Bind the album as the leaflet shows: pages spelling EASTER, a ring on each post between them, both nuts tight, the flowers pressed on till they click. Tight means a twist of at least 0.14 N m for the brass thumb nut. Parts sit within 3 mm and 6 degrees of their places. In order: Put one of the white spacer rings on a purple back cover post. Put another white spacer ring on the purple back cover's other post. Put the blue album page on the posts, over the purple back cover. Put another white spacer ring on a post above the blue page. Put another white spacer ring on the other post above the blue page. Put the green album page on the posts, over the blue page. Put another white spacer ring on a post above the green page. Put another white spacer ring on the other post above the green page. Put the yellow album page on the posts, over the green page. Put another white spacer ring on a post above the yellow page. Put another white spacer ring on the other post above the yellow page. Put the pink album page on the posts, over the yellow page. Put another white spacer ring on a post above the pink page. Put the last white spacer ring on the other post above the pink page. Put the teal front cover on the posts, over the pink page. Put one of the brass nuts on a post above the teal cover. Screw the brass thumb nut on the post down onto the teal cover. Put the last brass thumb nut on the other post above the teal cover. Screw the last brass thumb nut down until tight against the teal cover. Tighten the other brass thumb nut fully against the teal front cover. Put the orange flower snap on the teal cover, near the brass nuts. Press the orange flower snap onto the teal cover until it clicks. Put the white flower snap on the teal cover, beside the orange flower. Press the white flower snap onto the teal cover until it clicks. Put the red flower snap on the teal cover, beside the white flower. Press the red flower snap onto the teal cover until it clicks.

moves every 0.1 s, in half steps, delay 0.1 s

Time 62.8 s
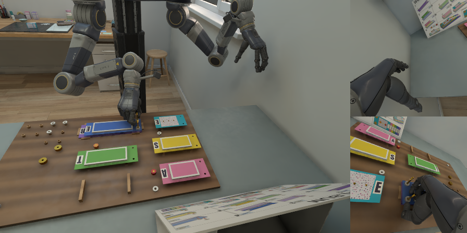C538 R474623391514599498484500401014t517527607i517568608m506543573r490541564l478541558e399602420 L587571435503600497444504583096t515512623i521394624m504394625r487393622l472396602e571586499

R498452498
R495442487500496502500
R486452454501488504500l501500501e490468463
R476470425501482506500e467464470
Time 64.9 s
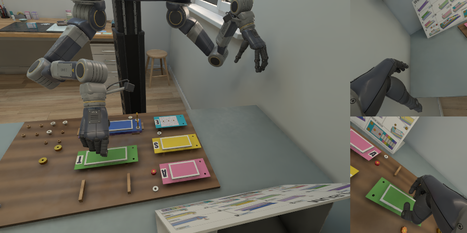C538 R459613343500600500523500403014t517526608i517568610m506543575r490540566l479539560e388585407 L587571435503600497444504583096t515512623i521394624m504394625r487393622l472396602e571586499

Rt501468514i504533511m499550546
Rt499470506i505523504m501558533
Rt497481500i506510500m502541513
Ri504504499m501521501
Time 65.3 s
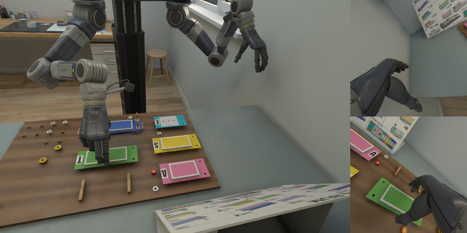C538 R459613343500600500523500403092t518492624i521603625m506594625r490540566l479539560e388585407 L587571435503600497444504583096t515512623i521394624m504394625r487393622l472396602e571586499

Rt498498499
Rt499502501i501499501m500499500
R500504502t499509501i500497500m500495500
R502510502i500497500
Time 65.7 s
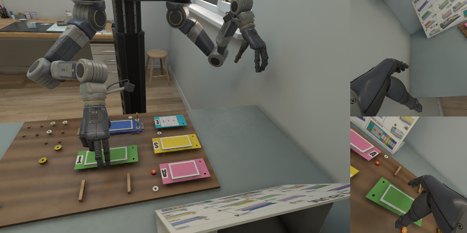C538 R459613343500600500523500403096t515489623i524602625m506603625r490540566l479539560e388585407 L587571435503600497444504583096t515512623i521394624m504394625r487393622l472396602e571586499

R500514502t500506501i500495500m500495500
R500514502i500496500m500495500
R498514502
R498514502
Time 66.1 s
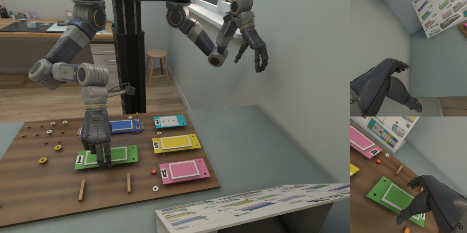C538 R460616343500600500523500403085t515496625i524596626m506597625r490540566l479539560e388586408 L587571435503600497444504583096t515512623i521394624m504394625r487393622l472396602e571586499

R498514500
R500518500t500500499
R498516502t500501500i500498500m500498500r500500499l500500499
R498510502t500499500i501500500m501500500r500499500l500501500
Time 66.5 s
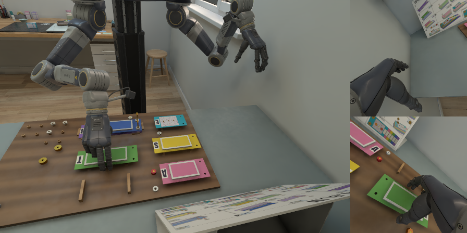C538 R460620343500600500523500403084t515497625i523596626m506596625r490540566l479539560e388588410 L587571435503600497444504583096t515512623i521394624m504394625r487393622l472396602e571586499

Rt500501500i500501500m500501500
Ri500501500m500501500
Rt500500499i500499500m500498500
Rt500503500i500496500m500495500r500501500l500499500
Rt500504500i500496500m500495500
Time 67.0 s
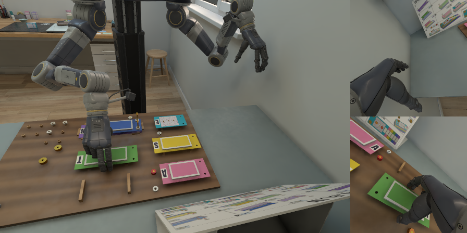C538 R460621343500600500523500403082t515498624i524595626m506595625r490540566l479540560e388589410 L587571435503600497444504583096t515512623i521394624m504394625r487393622l472396602e571586499

Rt500505500i500496500m500495500
Rt500504500i500496500m500495500
Rt500504500i500496500m500495500
Rt500505500i500496500m500495500
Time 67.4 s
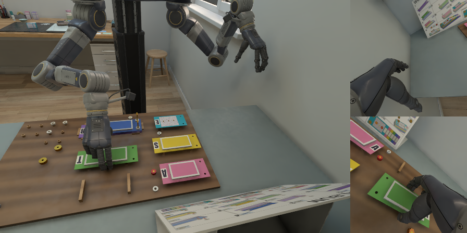C538 R460621343500600500523500403071t515503624i524590626m506588625r490540566l478539560e388588410 L587571435503600497444504583096t515512623i521394624m504394625r487393622l472396602e571586499

Rt499500500i500496500m500501500
Ri500501500m500499500
Rt500505500i500499500m500498499r500500499l501501499
Rm500497500r500500497l501501498
Rl501500497
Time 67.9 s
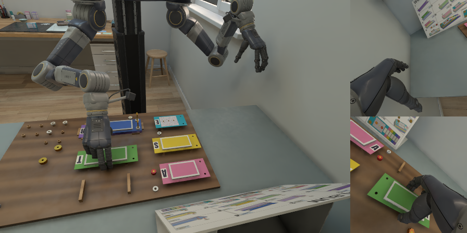C538 R460621343500600500523500403070t515503624i524588625m506588625r490540566l478539560e388588410 L587571435503600497444504583096t515512623i521394624m504394625r487393622l472396602e571586499

Ri500498500r500500497l500500497
Rr500500497
Rr500501498l500501498
hold
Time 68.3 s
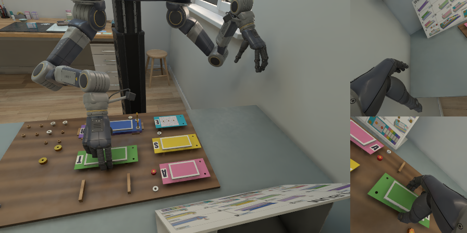C538 R460621343500600500523500403069t515504624i524588625m506588626r490540562l479540556e388588410 L587571435503600497444504583096t515512623i521394624m504394625r487393622l472396602e571586499

R498494502
R498488502
R498472502
R498458502e498476482
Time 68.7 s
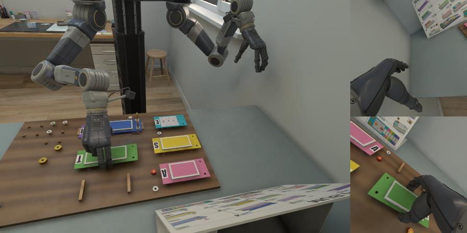C538 R460619343500600500523500403069t515504624i524588625m506588626r490541561l479540555e388588410 L587571435503600497444504583096t515512623i521394624m504394625r487393622l472396602e571586499

R496450519502500500500
R489446545
R481460574500500500500
R475480593e470518533
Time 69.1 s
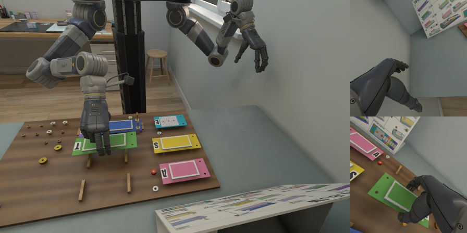C538 R458608350500600500523500403069t515504624i524588625m506588626r490541561l479540555e386585408 L587571435503600497444504583096t515512623i521394624m504394625r487393622l472396602e571586499

R474494600e470522541
R476498597e476524542
R479500584e482522539
R484502567
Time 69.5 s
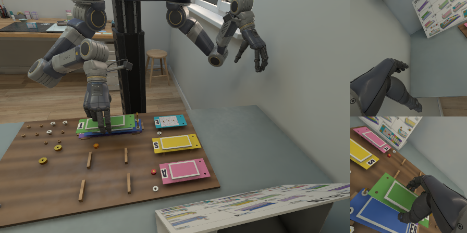C538 R453607371500600499523499403069t515504624i524588625m506588626r490541561l479540555e380590417 L587571435503600497444504583096t515512623i521394624m504394625r487393622l472396602e571586499

R488502548500500502500
R493500532
R496500519t501504500r500500499
hold
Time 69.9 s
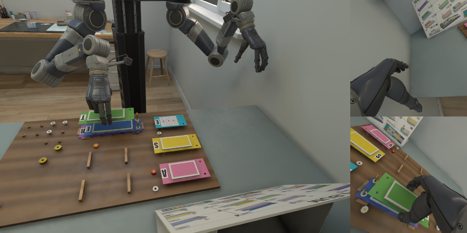C538 R451607380500600499523499403069t515504624i524588625m506588626r490541561l479540555e378593423 L587571435503600497444504583096t515512623i521394624m504394625r487393622l472396602e571586499

hold
hold
hold
R513502503498498502500
R528506504497498505500
